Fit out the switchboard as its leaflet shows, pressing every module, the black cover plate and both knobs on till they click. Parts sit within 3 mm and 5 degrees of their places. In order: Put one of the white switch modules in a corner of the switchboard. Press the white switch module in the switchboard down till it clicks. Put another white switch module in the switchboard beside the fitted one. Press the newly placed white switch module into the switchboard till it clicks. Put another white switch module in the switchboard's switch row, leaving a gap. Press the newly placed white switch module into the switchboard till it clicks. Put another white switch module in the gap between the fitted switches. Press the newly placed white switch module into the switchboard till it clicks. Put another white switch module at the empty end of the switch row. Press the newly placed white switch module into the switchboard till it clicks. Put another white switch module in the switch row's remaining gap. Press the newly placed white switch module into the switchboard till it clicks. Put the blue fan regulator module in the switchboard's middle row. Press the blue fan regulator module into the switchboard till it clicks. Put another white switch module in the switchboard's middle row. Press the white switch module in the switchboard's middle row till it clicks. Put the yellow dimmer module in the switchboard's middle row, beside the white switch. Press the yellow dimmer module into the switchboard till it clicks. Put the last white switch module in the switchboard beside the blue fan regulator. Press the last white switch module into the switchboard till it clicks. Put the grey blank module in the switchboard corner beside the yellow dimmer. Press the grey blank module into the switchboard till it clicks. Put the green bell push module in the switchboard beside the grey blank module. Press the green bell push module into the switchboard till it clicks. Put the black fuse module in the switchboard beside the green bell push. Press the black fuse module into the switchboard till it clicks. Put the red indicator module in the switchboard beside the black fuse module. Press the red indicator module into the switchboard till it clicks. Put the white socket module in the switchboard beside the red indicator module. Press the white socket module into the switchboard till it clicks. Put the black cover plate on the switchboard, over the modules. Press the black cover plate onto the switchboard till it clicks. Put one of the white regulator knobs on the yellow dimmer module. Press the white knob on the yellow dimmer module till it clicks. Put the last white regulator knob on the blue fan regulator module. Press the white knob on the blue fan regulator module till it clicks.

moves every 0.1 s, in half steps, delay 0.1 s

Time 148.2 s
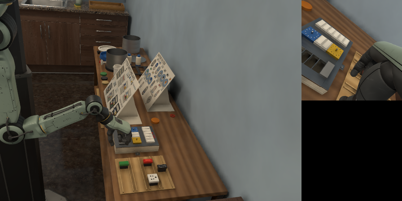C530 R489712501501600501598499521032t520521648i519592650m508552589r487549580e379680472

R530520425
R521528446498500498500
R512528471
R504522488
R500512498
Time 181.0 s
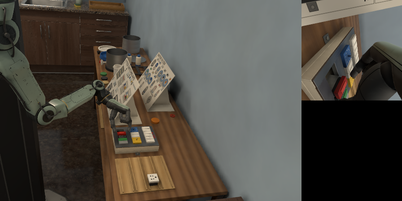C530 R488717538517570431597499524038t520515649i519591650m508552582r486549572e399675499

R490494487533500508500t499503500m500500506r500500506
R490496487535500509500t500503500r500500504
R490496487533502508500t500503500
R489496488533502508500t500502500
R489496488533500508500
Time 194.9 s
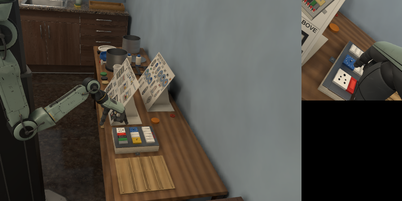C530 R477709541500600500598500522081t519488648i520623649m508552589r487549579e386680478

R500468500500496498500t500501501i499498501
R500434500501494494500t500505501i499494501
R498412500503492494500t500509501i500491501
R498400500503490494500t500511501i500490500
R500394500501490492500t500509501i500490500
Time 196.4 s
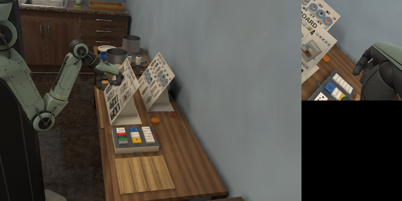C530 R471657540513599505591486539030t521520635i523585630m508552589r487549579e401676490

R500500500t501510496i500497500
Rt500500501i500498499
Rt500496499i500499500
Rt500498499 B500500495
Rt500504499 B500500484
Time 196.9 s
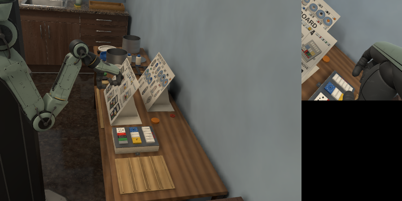C530 R471657540513599505591486538023t522525629i523581630m508552589r487549579e401676490

Rt500505500 B500500472
R500500498t500505500 B500500462
Rt500502499i500497499m500500499 B500500454
R500500498t500499500i499500500m500500501 B500500447
R500500498t500501500i500501500 B500500442
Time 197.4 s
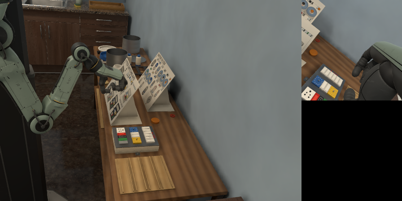C530 R477657526513599504596486526017t522531628i523580630m508552589r487549579e401676486

Rm500500501 B500500440
B500500440
B500500443
B500500448
B500500455
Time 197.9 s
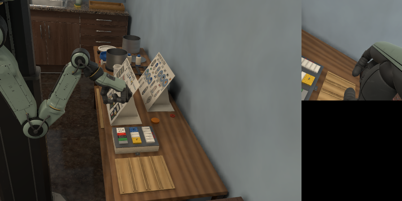C530 R482657500514599501599486504017t522532629i523582630m508552590r487549579e400676479

B500500463
B500500474
R501500502 B500500486
B499500496
B496500500
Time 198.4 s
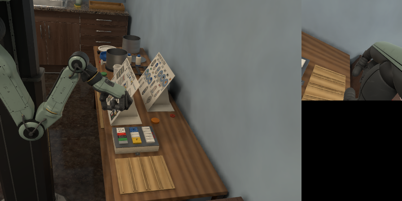C530 R483657488514599499599486493017t522532629i523582630m508552590r487549579e398676475

B492500501
B488500501
B484500501
B480500500
B476500500
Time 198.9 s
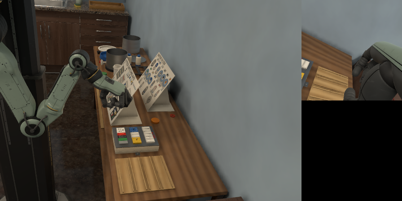C530 R482657495514599499599486494017t522532629i523582630m508552590r487549579e398676480

B472500500
B469500500
B465500500
B461500500
B458500500
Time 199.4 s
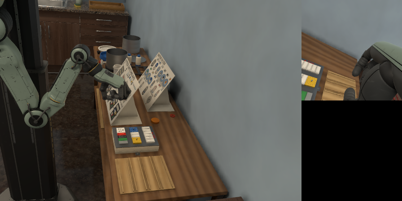C530 R480657512514599499599486494017t522532629i523582630m508552590r487549579e395676496

B455500500
B451500500
B448500500
B446500500
B444500500
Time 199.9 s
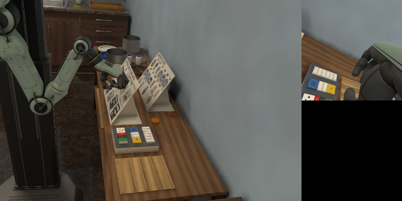C530 R476657538514599499599486494017t522532629i523582630m508552590r487549579e392676522

B442500500
B440500500
B439500500
B437500501
B436500501
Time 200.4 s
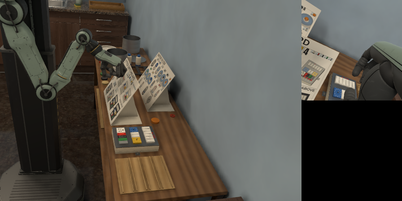C530 R471657571514599499599486494017t522532629i523582630m508552590r487549579e387676554

B435500500
B434500500
B434500500
B434500500
B434500501
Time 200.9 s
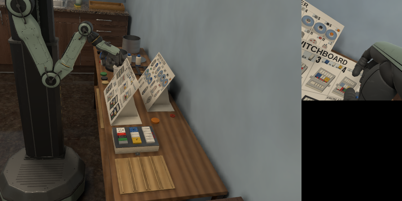C530 R466657607514599499599486494017t522532629i523582630m508552590r487549579e382676590

B434500501
B435500500
B437500500
B438500500
B439500500
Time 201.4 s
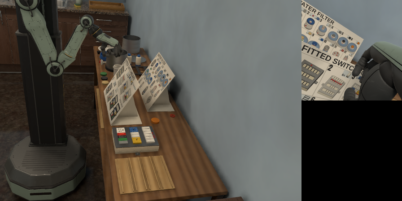C530 R461657643514599499599486494017t522532629i523582630m508552590r487549579e377676626

B440500500
B443500501
B445500501
B447500500
B450500500
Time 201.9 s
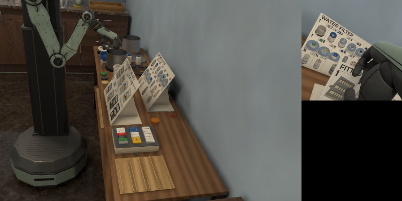C530 R456657675514599499599486494017t522532629i523582630m508552590r487549579e372676659

B453500500
B456500500
B460500500
B463500500
B466500500
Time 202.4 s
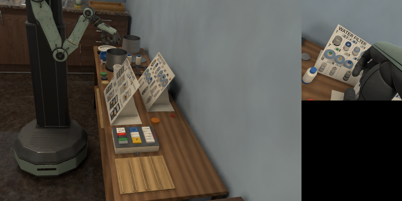C530 R453657700514599499599486494017t522532629i523582630m508552590r487549579e368676684

B470500501
B474500501
B478500500
R499500498 B482500500
B486500500
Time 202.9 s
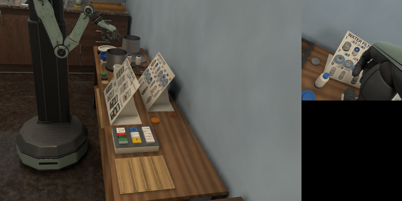C530 R450657715514599499599486494017t522532629i523582630m508552590r487549579e366676700

B490500500
B494500500
hold
hold
hold
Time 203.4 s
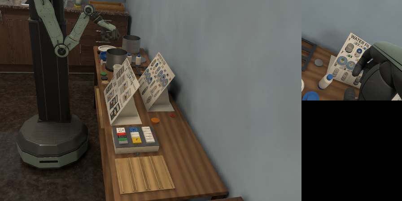C530 R450657719514599499599486494017t522532629i523582630m508552590r487549579e365676705

R500504500
R501514502e500514500
R500526500e503528501
R499536498e503538501
R500544500e496542499
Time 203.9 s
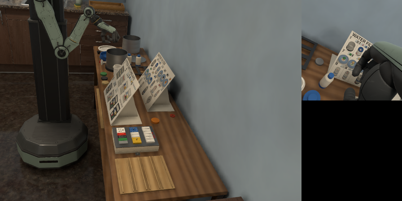C530 R450662718514599499599486494017t522532629i523582630m508552590r487549579e365679704

R500550500e491544497
R500548500e493542498
R500542500e497542499
R500540500e500540500
R500540500e500540500
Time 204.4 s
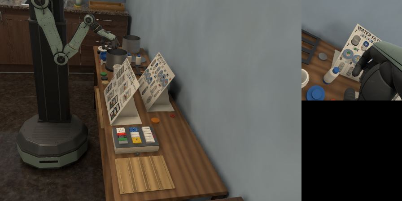C530 R450675718514599499599486494017t522532629i523582630m508552590r487549579e363691704

R498536501e503540501
R498536501e503540501
R500540500e502540499
R500542500e500542500
R500542500e500542500
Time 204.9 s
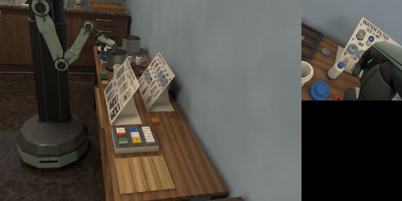C530 R450686719514599499599486494017t522532629i523582630m508552590r487549579e363703704

R500540500e500540500
R500540500e500540500
R500540500e500540500
R500536500e504540501
R500526500e514536504
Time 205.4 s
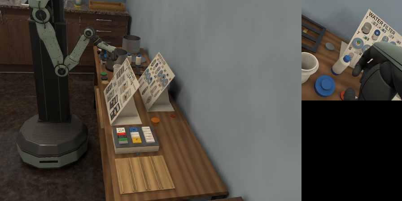C530 R450697719514599499599486494017t522532629i523582630m508552590r487549579e363714704

R500514500e511522503
hold
hold
hold
hold
